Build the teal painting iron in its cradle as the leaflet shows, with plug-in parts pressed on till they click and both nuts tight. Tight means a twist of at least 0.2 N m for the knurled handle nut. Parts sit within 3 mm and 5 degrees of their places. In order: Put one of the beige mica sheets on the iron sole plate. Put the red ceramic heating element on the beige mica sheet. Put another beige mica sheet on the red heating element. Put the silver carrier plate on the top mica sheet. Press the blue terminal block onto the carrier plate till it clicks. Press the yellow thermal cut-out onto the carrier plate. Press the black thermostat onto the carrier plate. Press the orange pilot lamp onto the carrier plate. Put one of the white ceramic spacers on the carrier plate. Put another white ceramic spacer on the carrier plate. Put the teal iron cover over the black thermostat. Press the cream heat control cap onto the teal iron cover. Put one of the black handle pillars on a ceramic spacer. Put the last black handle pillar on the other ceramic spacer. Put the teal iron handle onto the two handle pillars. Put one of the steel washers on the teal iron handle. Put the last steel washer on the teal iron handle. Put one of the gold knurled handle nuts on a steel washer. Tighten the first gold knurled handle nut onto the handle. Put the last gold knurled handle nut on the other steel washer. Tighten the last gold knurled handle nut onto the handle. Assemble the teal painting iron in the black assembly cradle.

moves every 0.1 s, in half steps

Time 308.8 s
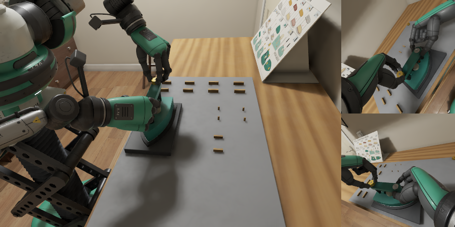C537 R476579369514557581599500483012t515527624i516565625m507545563r490543556l478542551e389540272 L481573396501600500420501561014t521468624i523439625m506439625r490458556l478459551e444508493

Lt495472488i498514495m500513494r500498499
Lt495471487i498515494m500514493
L498498500500502500500t494472488i498514495m500513494
L498498500500508500500
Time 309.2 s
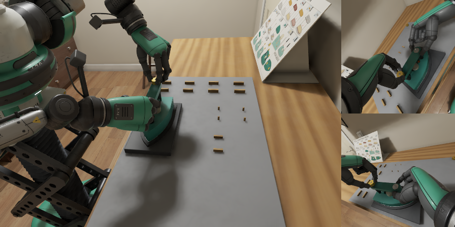C537 R476579369514557581599500483012t515527624i516565625m507545563r490543556l478542551e389540272 L481573396501600499421501562013t521468624i523439625m506439625r490457556l478458551e444508493

L498498499500512500500t493473489
Lt492474489i498513495m499512494
Lt491475489
Lt491476490i499512495
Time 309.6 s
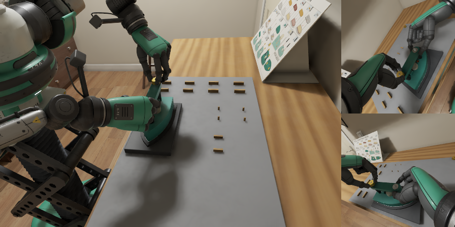C537 R476579369514557581599500483012t515527624i516565625m507545563r490543556l478542551e389540272 L481573395501600499424501565013t520468624i523439625m505439625r490457556l478458551e444509494

hold
Lt490476490
hold
Lt490475489i498512496
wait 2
L499496502500508500500
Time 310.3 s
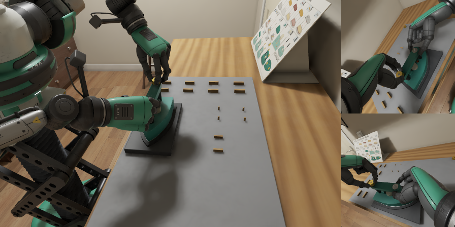C537 R476579369514557581599500483012t516527624i516565625m507545563r490543556l478542551e389540272 L481573395501600499424501565013t518468624i524440625m505438625r490457556l478458551e444509494

L499496502500512500500t490475489m501514494e495498505
L500498502500510500500
hold
Lt489476490i498510496
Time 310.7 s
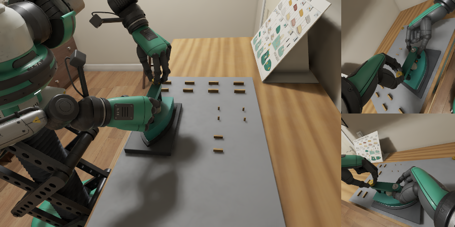C537 R476579369514557581599500483012t516527624i516565625m507545563r490543556l478542551e389540272 L481573395501600499428501569013t518467623i524441625m507437626r490457556l478458551e443508494

hold
L500498502500502500500t489477491i498509497m499514494
L499498502500508500500
L499498502500512500500t489478490i498508497
L500498502t489479491m500513494
